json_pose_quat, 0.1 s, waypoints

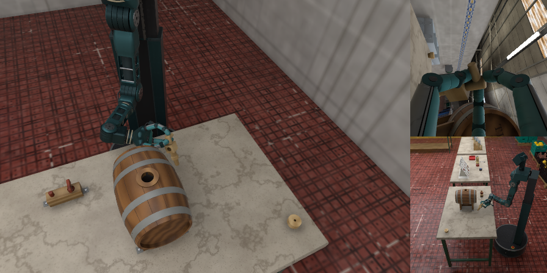R 416 183 162, 26 90 36, 33 -43 84, 21, tips 0 -20 150, 14 8 149, -17 10 149. Base. Camera 1120 275 1015, -64 5 -76, 0 100 6
{"arm": {"position": [0.416, 0.183, 0.162], "rotation": [0.070, -0.201, -0.529, -0.821], "gripper": 0.021, "thumb": [0.000, -0.020, 0.150], "index": [0.014, 0.008, 0.149], "middle": [-0.017, 0.010, 0.149]}, "base": [0.000, 0.000, 0.000]}

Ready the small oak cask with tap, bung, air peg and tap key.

{"arm": {"position": [0.405, 0.149, 0.155], "rotation": [-0.002, -0.055, -0.551, -0.832], "gripper": 0.007, "thumb": [0.001, 0.009, 0.132], "index": [-0.018, -0.013, 0.122], "middle": [0.017, -0.006, 0.123]}, "base": [0.000, 0.000, -0.001]}
